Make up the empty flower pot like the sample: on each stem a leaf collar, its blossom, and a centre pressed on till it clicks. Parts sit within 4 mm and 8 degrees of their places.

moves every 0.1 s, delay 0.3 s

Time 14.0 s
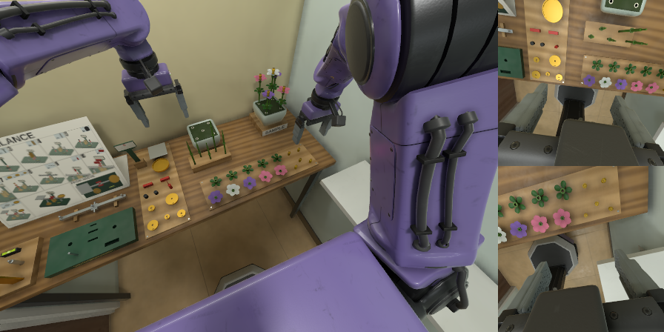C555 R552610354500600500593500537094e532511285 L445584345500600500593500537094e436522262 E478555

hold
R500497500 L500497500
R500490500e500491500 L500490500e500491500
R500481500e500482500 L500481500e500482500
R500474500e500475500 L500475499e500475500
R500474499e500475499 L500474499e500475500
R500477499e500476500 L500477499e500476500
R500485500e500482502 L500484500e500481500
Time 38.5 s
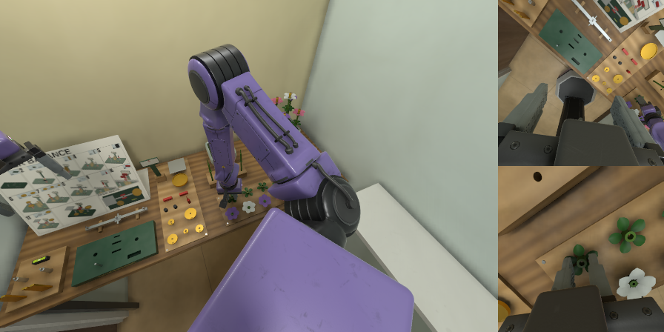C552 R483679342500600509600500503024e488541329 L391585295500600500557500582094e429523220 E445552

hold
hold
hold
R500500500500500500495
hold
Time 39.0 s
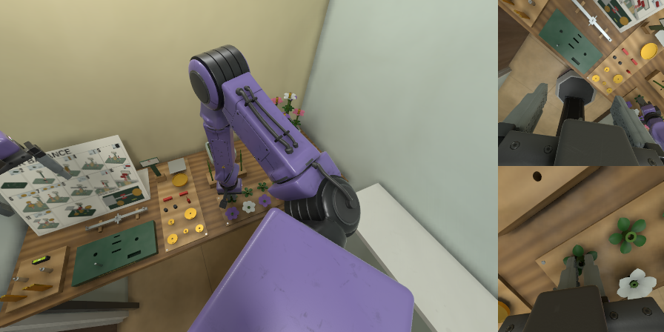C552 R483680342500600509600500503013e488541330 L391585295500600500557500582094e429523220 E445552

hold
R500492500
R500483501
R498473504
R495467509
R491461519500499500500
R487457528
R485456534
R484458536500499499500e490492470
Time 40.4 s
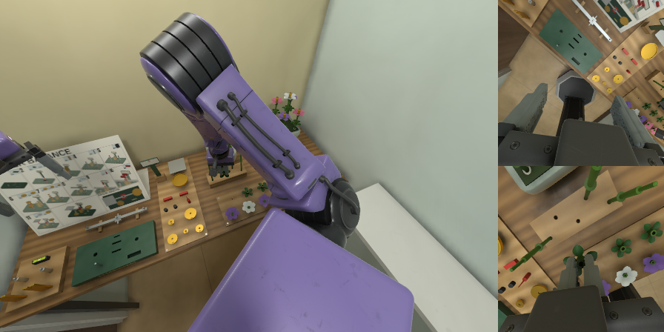C552 R475651359500600509600500505013e483527307 L391585295500600500557500582094e429523220 E445552

R481465542500499500500
R481468543500499500500
R482473541
R485485532
R490496522
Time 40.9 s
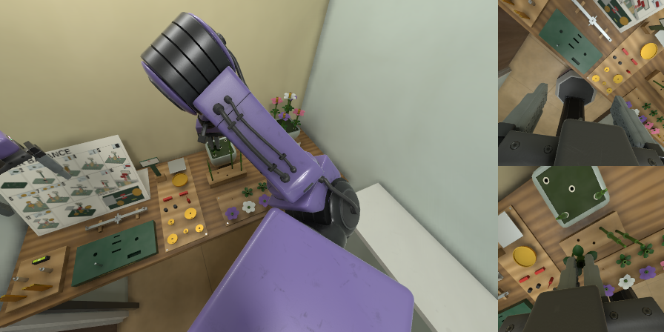C552 R467634376500600508600500507013e483528309 L391585295500600500557500582094e429523220 E445552

R495502511
R498501504
hold
hold
hold
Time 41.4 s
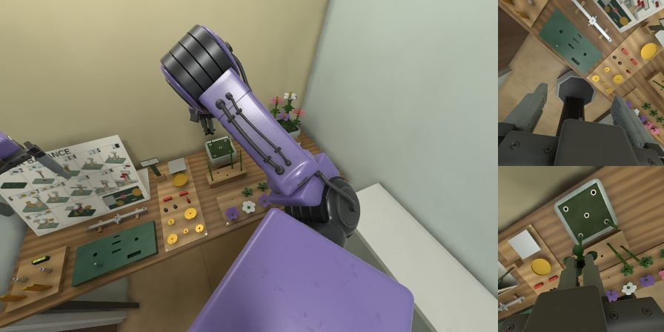C552 R460626392500600508600500508013e484533317 L391585295500600500557500582094e429523220 E445552

R500510501
R500521501
R500528501
R500529500e493515505
R500526500
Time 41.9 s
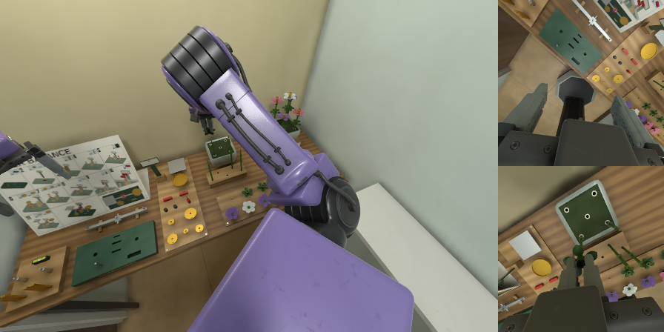C552 R460627392499600509600500508013e484533317 L391585295500600500557500582094e429523220 E445552

R500524499
R500519500
R500515500
R500509500
hold
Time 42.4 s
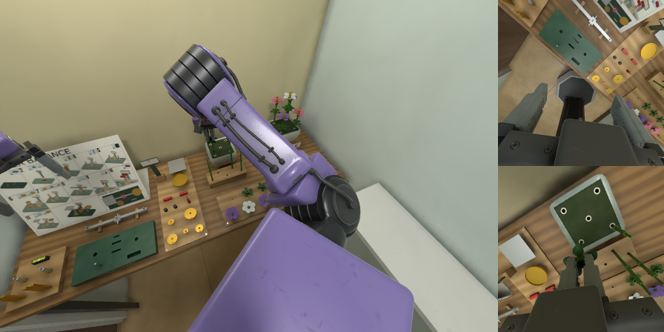C552 R460639392500600508600500508013e481540320 L391585295500600500557500582094e429523220 E445552

hold
hold
hold
R500500500
R500506500
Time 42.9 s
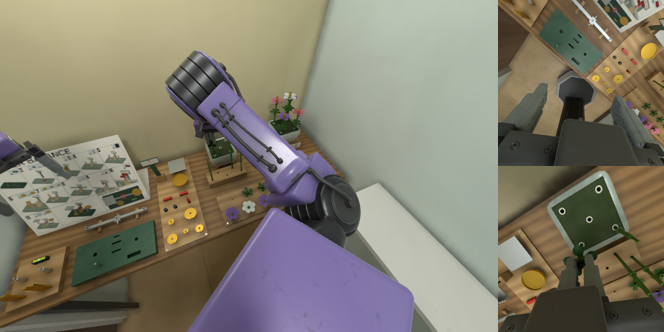C552 R460644392499600508600500508013e481542321 L391585295500600500557500582094e429523220 E445552

R500517500
R500525500
R500526500
R500520500
R499513500
R500507499
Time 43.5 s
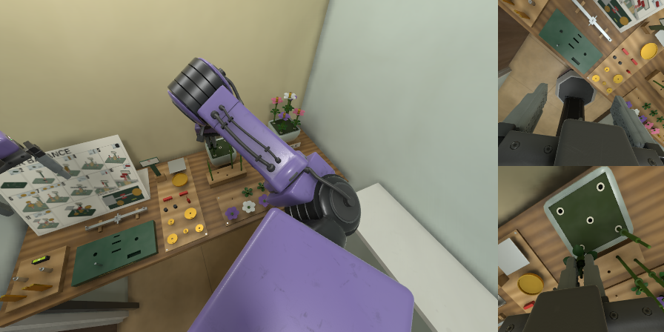C552 R460650392500600508600500508013e480545323 L391585295500600500557500582094e429523220 E445552

R500503499
hold
hold
R500500500500500500510
R500500500500500500508
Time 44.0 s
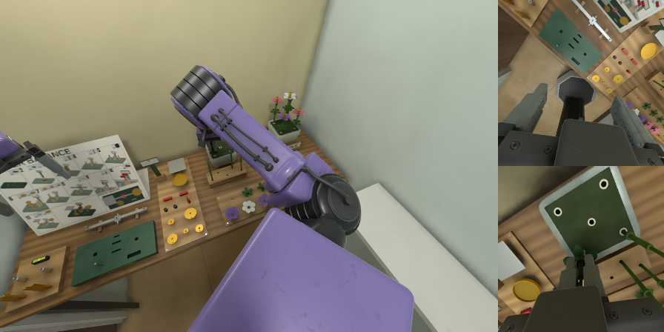C552 R460655392499600509600500508013e480549325 L391585295500600500557500582094e429523220 E445552

hold
R500500500
R500499500
R500492500
R500482500
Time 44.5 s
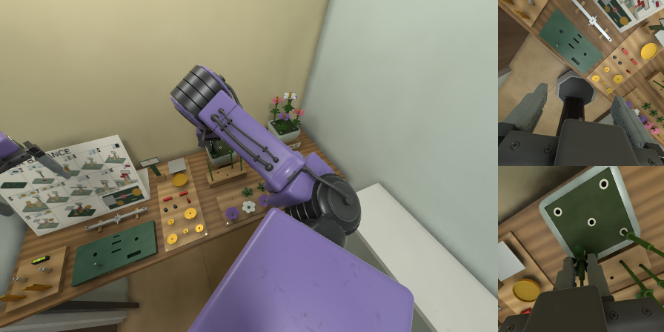C552 R460655392499600509600500508021e480549325 L391585295500600500557500582094e429523220 E445552

R500468500
R500457499e503476487
R501458496
R503467490500500500503
R508485477500498500500
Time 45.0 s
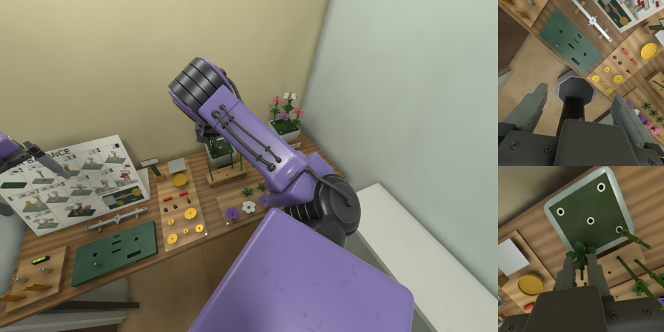C552 R459647392499600509600500508021e481545323 L391585295500600500557500582094e429523220 E445552

R514500464500497500500
R522514455499495499500
R527521453500494499500
R531525455500493500500e506486489
R533528459500493500500
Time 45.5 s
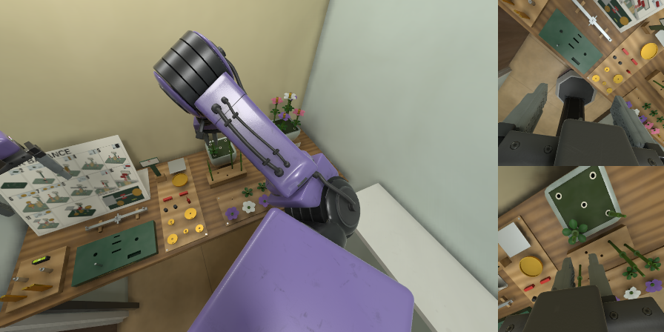C552 R463638382499600509599500511024e482534314 L391585295500600500557500582094e429523220 E445552

R536530463499493500500
R537532465499493500500
R540533469499493500500
R541534472500493500500
R541535477500494499500
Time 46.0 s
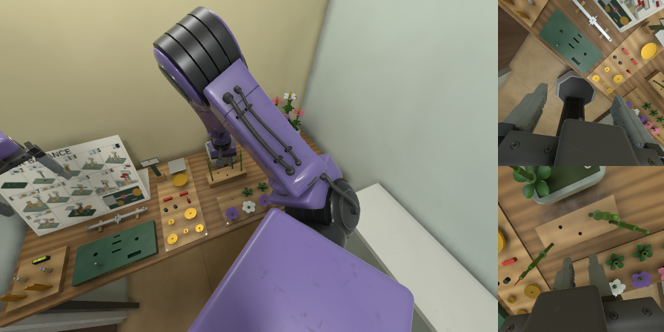C552 R479651363498600509598500522024e486527311 L391585295500600500557500582094e429523220 E445552

R538535481500495499500
R530531488500497500500
R519524493500498500500
R509514497
hold
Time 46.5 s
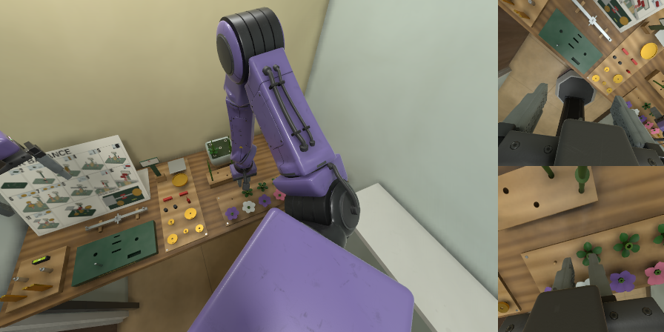C552 R497668352497600508595500531024e502529330 L391585295500600500557500582094e429523220 E445552

hold
hold
hold
R500508499
R499515498
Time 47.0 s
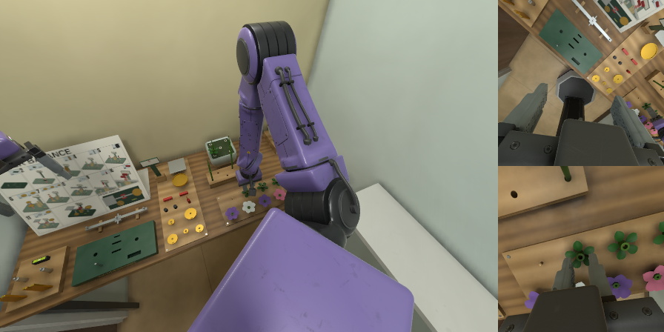C552 R500673351497600508595500533024e509534338 L391585295500600500557500582094e429523220 E445552

R499518498
R499514498
R499509499
hold
hold
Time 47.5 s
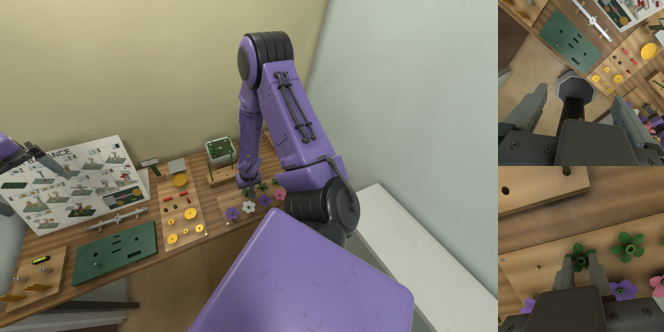C552 R500678350497600508595500532024e509539341 L391585295500600500557500582094e429523220 E445552

hold
R500500500500500500484
hold
hold
hold
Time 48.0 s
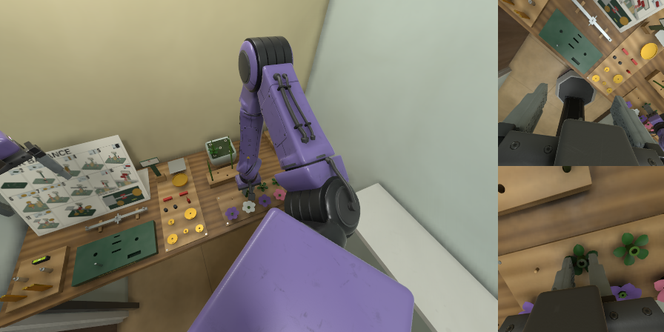C552 R500679350497600508595500532024e509541343 L391585295500600500557500582094e429523220 E445552

R500501500500500500495
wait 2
R500492500
R501481500
R500465502
R501464502
R500477502
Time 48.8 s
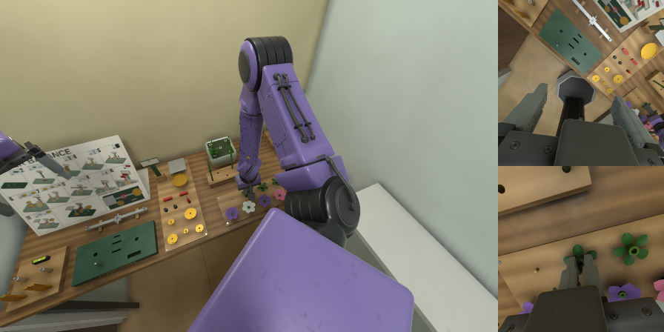C552 R500678350497600508595500533005e509540342 L391585295500600500557500582094e429523220 E445552

hold
R500500501
hold
hold
R499500498
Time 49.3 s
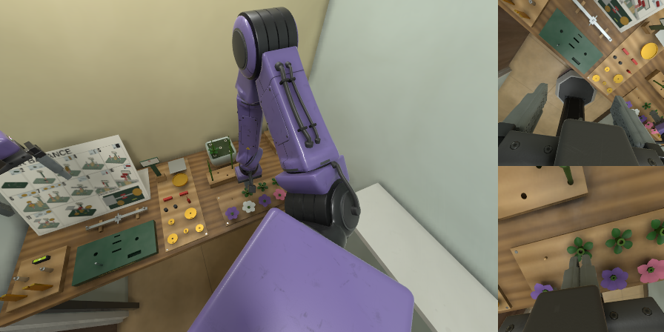C552 R500667351497600509595500532005e508529334 L391585295500600500557500582094e429523221 E445552

R499504497500500500519
R499514498
R500519500
R500514501
hold
